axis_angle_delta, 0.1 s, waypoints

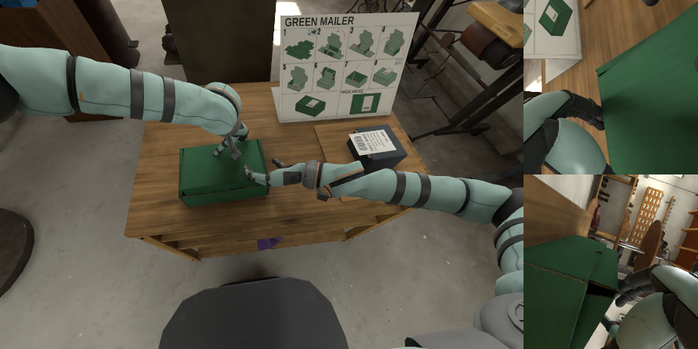R 465 -64 99, 78 44 -45, -38 90 22, 70, tips 13 -2 105, 17 81 105, 3 80 106. L 555 15 75, 5 40 -91, -64 71 28, 81, tips 11 11 103, 17 -83 105, 3 -84 105. Base. Head -8 46. Camera 204 -13 534, 48 -9 -87, -13 -99 3

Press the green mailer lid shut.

right position: -0.3 0.0 -2.5; rotation: -0.88 0.44 -0.20 0.1; gripper: 7.0; thumb: 0.0 0.0 0.0; index: 0.0 0.0 0.1; middle: 0.0 0.0 0.0
left position: 0.0 0.1 -0.2; rotation: -0.01 -1.00 -0.04 13.1; gripper: 7.8; thumb: 0.1 -0.4 0.1; index: 0.0 0.2 0.0; middle: 0.0 0.0 0.0
base: 0.0 0.0 0.0
head: 0.1 0.0
